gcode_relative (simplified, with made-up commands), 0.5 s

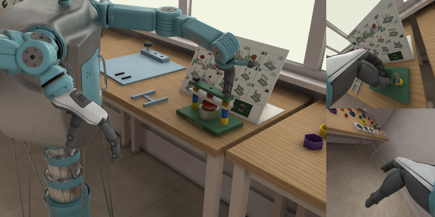R 270 -479 258, 0 0 -100, 96 -29 0, 96, tips 15 -12 123, 21 106 124, 4 106 125. L 585 116 156, 1 3 -100, -9 -100 -3, 36, tips 15 -21 125, 24 -72 126, 7 -72 125. Base. Camera 496 -1176 710, -9 89 -44, 99 11 1

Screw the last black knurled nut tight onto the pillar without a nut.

T2 G91 G1 X-0.3 Y0.2 Z-0.5 A0.0 B0.0 C0.2 S11.3
T2 M100 (thumb) 0.1 -4.7 -0.8
T2 M100 (index) 0.0 9.2 0.0
T2 M100 (middle) 0.0 6.8 0.0
